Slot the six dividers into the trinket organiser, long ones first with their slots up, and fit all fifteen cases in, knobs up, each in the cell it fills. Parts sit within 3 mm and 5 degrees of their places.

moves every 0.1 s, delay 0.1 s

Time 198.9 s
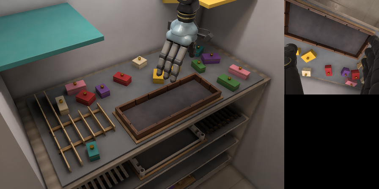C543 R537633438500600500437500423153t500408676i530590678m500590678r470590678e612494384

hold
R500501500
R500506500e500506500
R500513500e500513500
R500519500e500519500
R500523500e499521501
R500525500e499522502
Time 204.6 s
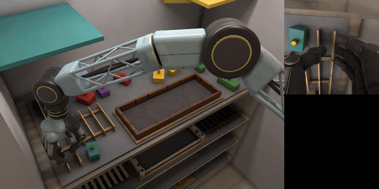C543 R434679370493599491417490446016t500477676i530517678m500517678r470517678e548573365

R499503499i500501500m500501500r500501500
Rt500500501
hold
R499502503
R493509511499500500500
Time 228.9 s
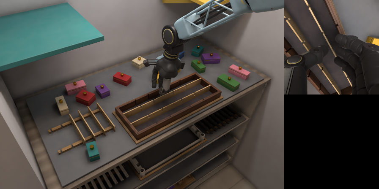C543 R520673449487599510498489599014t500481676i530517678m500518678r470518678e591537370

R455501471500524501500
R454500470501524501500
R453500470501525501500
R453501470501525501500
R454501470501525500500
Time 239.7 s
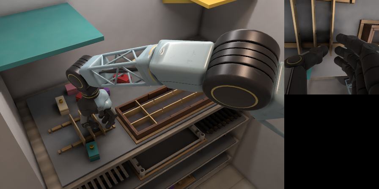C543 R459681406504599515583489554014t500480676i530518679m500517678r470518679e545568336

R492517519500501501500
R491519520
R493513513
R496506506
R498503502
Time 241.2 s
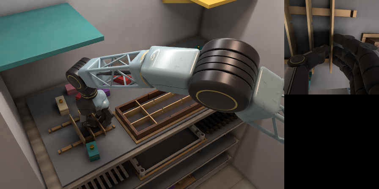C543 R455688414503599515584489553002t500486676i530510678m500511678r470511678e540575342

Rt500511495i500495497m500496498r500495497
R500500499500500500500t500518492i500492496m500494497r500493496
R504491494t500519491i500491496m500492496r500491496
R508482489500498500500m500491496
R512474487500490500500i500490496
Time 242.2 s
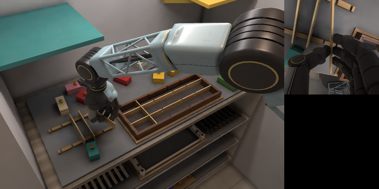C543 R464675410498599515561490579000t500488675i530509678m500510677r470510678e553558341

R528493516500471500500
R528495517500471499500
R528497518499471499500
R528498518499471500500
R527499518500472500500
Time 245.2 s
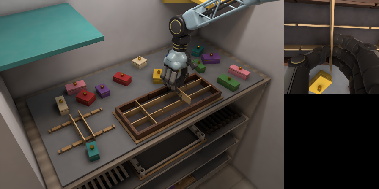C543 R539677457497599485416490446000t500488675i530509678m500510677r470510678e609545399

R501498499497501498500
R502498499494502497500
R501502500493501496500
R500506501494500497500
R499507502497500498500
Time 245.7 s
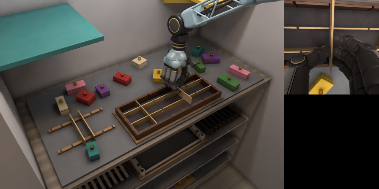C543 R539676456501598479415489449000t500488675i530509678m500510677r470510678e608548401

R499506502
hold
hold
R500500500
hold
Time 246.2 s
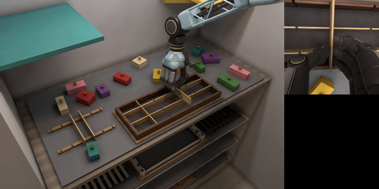C543 R539679457502597476415489449000t500488675i530509678m500510677r470510678e607550404

hold
R500502501500500501500
R499503502501500502500
R500504501503500503500
R501505500505500504500t500517492i500489495r500492497
R502508498506500504500
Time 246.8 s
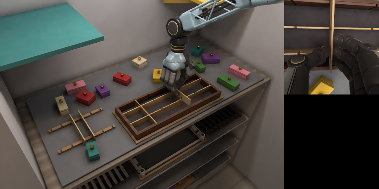C543 R539680457499598479415488449000t500488675i530509678m500510677r470510678e607550404

R502511498505500503500
R501513498
R501512499
R500510500
R500507500
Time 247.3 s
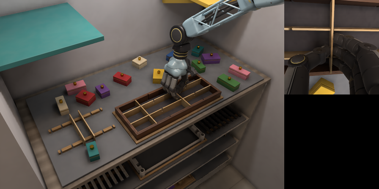C543 R540686456496599484415488448000t500488675i530509678m500510677r470510678e609548402

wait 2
Rt500509497i500495498m500495499r500496499
R500500500t500501500i500499500m500499500r500499500
Rt500499500i500501500m500501500r500501500
hold
Rt500499499i500501499m500501499r500501499
Ri500501500m500501500r500501500
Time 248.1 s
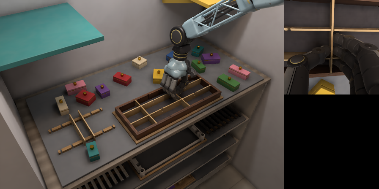C543 R540687456496599484416488448002t500486676i530511678m500511678r470511678e608549403

Rt500495500i500505500m500505500r500506500
Rt500494500i500506500m500506500
hold
R500498500t500498500
R500489500
R499478499
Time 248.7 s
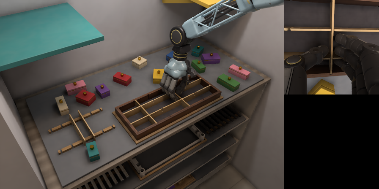C543 R540687456496599484416488448014t500480675i530517678m500517678r470517678e608549403

R493467495502500501500
R484463489503500502500
R472469482504499502500
R462480477505499502500
R456490473505500502500
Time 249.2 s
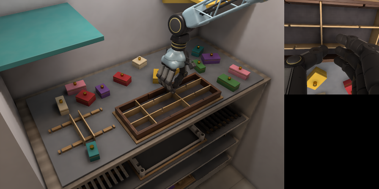C543 R533671452493599488416488447014t500480675i530517678m500517678r470517678e609542394

R455494472505500503500
R455498472504499503500
R455500472504499503500
R455501472505500503500
R456500472505500504500
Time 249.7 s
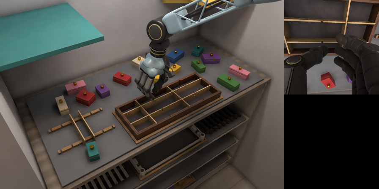C543 R509669438489599497417489445014t500480675i530517678m500517678r470517678e599541386

R455499472505500504500
R455500473505500503500
R455500472504499502500
R455501472
R455500474501500501500
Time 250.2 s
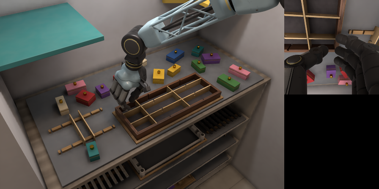C543 R484669423485599505418490444014t500480675i530517678m500517678r470517678e587544378

R455500473
R455502473
R456507474
R459515476
R465523479
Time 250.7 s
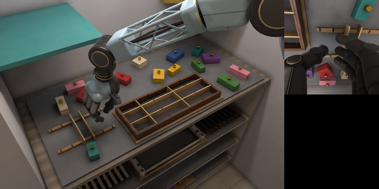C543 R460670409484599506418490444014t500480675i530517678m500517678r470517678e570553374

R478526487
R490523494
R498513498
R500504500
hold
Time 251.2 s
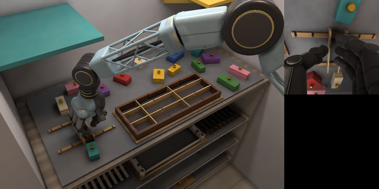C543 R449681402484599506418490444014t500480675i530517678m500517678r470517678e560562372

hold
hold
hold
R496509509
R491518517500500501500
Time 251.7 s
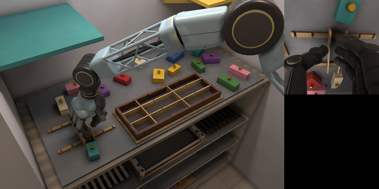C543 R449681403484598506418490444014t500480675i530517678m500517678r470517678e560562372

R490520519
R492513513
R496505506
R499503502
hold
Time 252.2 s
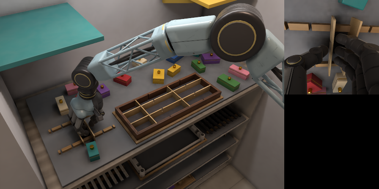C543 R445689410483598505418489444014t500480675i530517678m500517678r470517678e556569377

hold
Ri500499500r500498500
R500500500t500504500i500496500m500496500r500495500
hold
Ri500495500r500495500
R500500500t500504500i500495500m500496500r500495500
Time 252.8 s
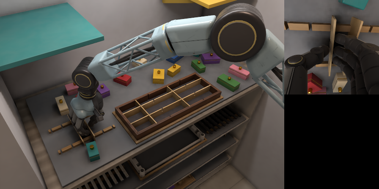C543 R445689410483598506418489444008t500483675i530514678m500514678r470513678e556569377

Ri500495500m500496500r500495500
Rt500503501i500495500r500495500
Rt500499501i500499500m500496501r500499500
Ri500501499m500496500
R501499499t500504499i500497499m500499500r500497499
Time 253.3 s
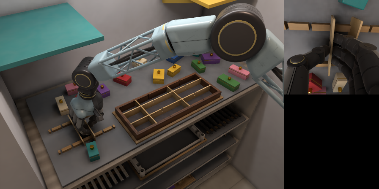C543 R445689410483598506418489444002t500485676i530510678m500510678r470509679e556569377

R503492495t500512495i500493498m500497498r500493497
R508482490t500519492i500490497m500494497r500490496
R517473488t500520491i500489496m500492496r500489496
R527470491t500519491m500492496
R537475502i500489495r500489495
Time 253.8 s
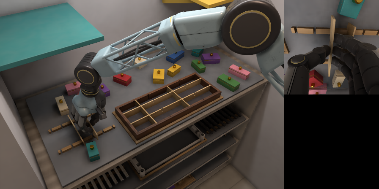C543 R450680406483598506418489444000t500487676i530509678m500509678r470508678e561563374

R544484513
R547492520
R548495521
R548498521
R547499523
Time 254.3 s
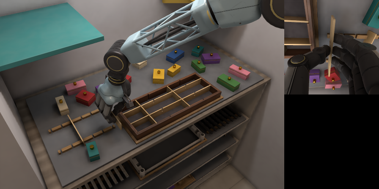C543 R474674413482598506418489444000t500487676i530509678m500509677r470508678e578548375

R547500523
R547500523
R547500522e526487502
R547500522
R547500520
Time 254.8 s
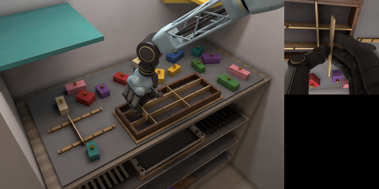C543 R499674425482598506418489444000t500487676i530509678m500509677r470508678e594539378

R547500519
R541503516
R533505512
R518506507
R507506502
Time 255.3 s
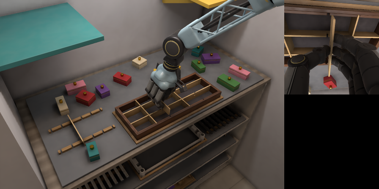C543 R521676433482598506418489444000t500487676i530509678m500509677r470508678e606534379

hold
hold
hold
hold
R499498501496500497500
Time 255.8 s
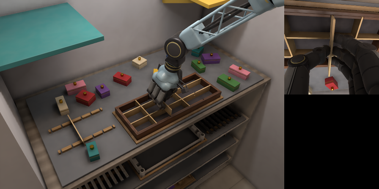C543 R521677434483598506418489444000t500487676i530509678m500509677r470508678e607535380

R498496501492500495500
R498499502492500495500
R499504502495500496500
R498506501i500488495m500493497r500489496
R498506501
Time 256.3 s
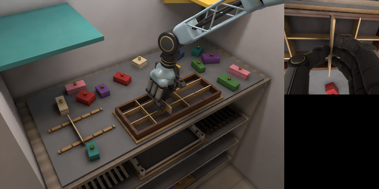C543 R521677434490599496417489445000t500487676i530509678m500509677r470508678e604538385

R499503501
hold
R500500500
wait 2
R500501502500500501500
R499503503500500502500
R500505502503500504500
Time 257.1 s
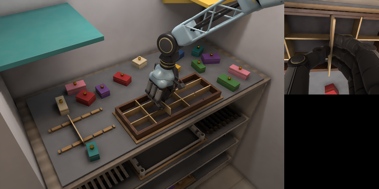C543 R520678435489599496417489445000t500487676i530508678m500509677r470508678e603539386

R500507500505499504500
R501510499506499504500
R501514498505500503500
R501514499
R500514500
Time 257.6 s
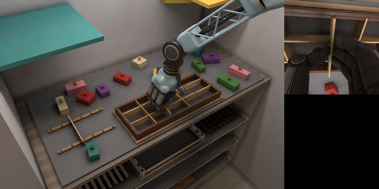C543 R521683434483599503418488444000t500487676i530509678m500509677r470508678e604538384

R500510500
R500506500i500487494m500494498r500489495
R500503500
R500502500
hold
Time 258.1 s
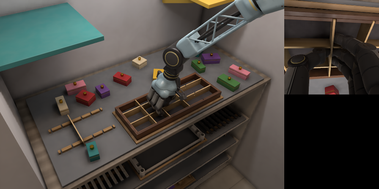C543 R521687434483598504418488444000t500487676i530509678m500509678r470508679e602539386

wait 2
R500500500t500514494i500490496m500495498r500491496
Rt500505498i500497499m500498499r500497499
R500499500t500499500i500501500m500501500r500501500
hold
Rt500499500i500501500m500501500r500501500
Rm500501500
Rt500497500i500503500m500503500r500503500
Rt500494499i500508499m500506500r500507499
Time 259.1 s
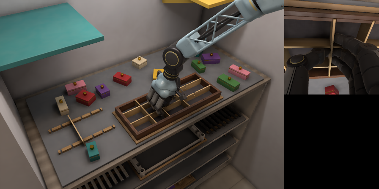C543 R521687434483598504418488444003t500485676i530511679m500511678r470510679e603539386

Rt500493499i500507499m500506500r500507499
Rt500497500i500504500
R500498500
R500489500
R499477499t500501500
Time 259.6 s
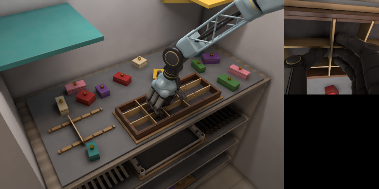C543 R521686434483599504418488444015t500479676i530517678m500517678r470517678e603539385

R491465495
R480462490
R465470484
R455482479500500500500
R450492477
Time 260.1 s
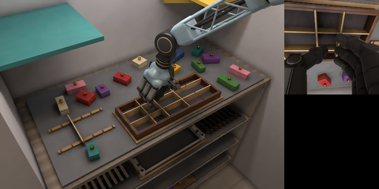C543 R510670429483598504418488444014t500480676i530517678m500517678r470517678e604535378

R450496476
R450499475501500500500
R450500476
R449500476
R450500476
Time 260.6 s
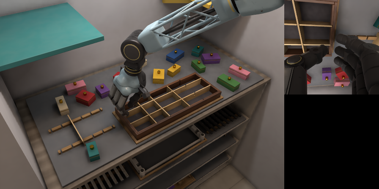C543 R483669416484599505418489444014t500480676i530517678m500517678r470517678e588541376

R450500475
R450500475501501501500
R450502476
R451506477
R454514478
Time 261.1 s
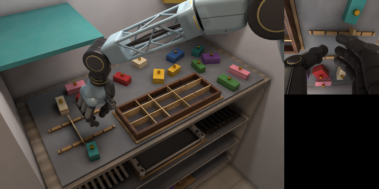C543 R456669403484598505417489445014t500480676i530517678m500517678r470518678e570552372

R459522481
R473526487
R487525494
R497515499
hold
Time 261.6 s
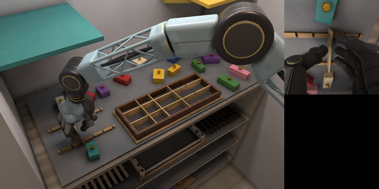C543 R440681396484598506417489445014t500480676i530517678m500517678r470518678e555566369

R501500500
R501499500500500500500
hold
hold
R493509509
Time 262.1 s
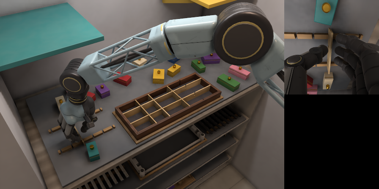C543 R440681396483598506417489445014t500480676i530517678m500517678r470518678e555566369

R486518517
R485520518
R490513513
R496505507
R499503503
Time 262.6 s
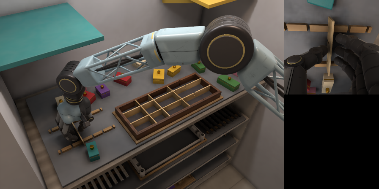C543 R435688403484599505417489445014t500480676i530517678m500517678r470518678e550575373

hold
hold
hold
R500500500t500502500i500498500m500498500r500498500
R500500500t500505500i500495500m500495500r500495500
Ri500495500
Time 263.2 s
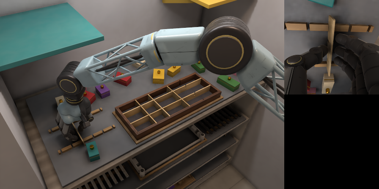C543 R435689403483598506417489445013t500481676i530516678m500517678r470517678e550576373

Rt500505500i500495500m500495500r500495500
R500500500t500501500i500495500m500495500r500495500
Rt500499500i500495500m500495500r500495500
Rt500501500i500499500m500498500r500498500
Rt500507498i500498499m500499499r500498499
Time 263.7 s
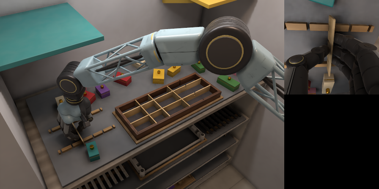C543 R435689403483598506417489445003t500483676i530509678m500509678r470510678e550576373

Rt500514494i500495497m500496497r500495497
R500498500501500500500t500520491i500492496m500492496r500492496
R500488499504500502500i500492496r500492496
R502477499507500505500m500491497r500491497
R512467502508500506500r500491496
R523465509507500504500i500492497
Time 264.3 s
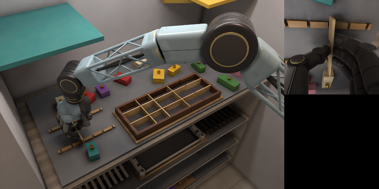C543 R435684403480597511418490444000t500487675i530508677m500509677r470509677e552571370

R535472516
R543483520
R548492523
R549496522499500499500
R548498521498500499500
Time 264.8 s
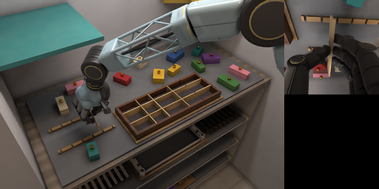C543 R454672412476596517418490443000t500487675i530508677m500508677r470509677e568552369

R548499522498500499500
R548499523498500498500
R548499523498500498500
R548500522498500498500
R548500522498500498500
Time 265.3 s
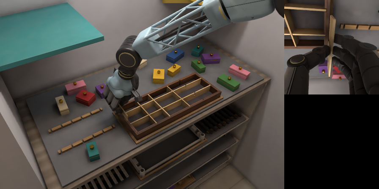C543 R480671423478596514418490443000t500487675i530508677m500508677r470509677e585543374

R548500523497500498500
R548500523
R548499523498500499500
R548499521498500498500
R548500522497500498500
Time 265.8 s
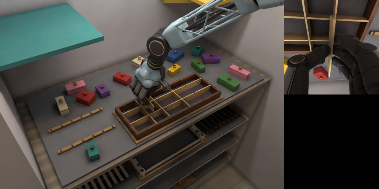C543 R506671435479597511418489444000t500487675i530508677m500508677r470509677e601537379

R548501523
R548500523498500498500
R548499522
R548500522498500499500
R548501522
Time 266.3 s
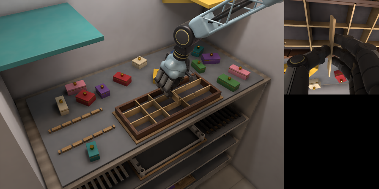C543 R532671447482598507418489444000t500487675i530508677m500508677r470509677e615533382

R548501523499500499500
R546503521
R539508518
R530512514
R517512507
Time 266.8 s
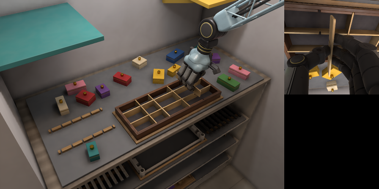C543 R557673458482598506418489444000t500487675i530508677m500508677r470509677e627532386

R506508502
hold
R499501500
hold
Ri500491496m500491496r500492497
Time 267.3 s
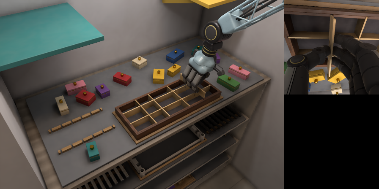C543 R561677460483598506418489444000t500487675i530508677m500508677r470509677e628533388

R499499500499500500500
R500497500494501500500
R501496501489501501500
R500500502490500500500
R500504502493500498500
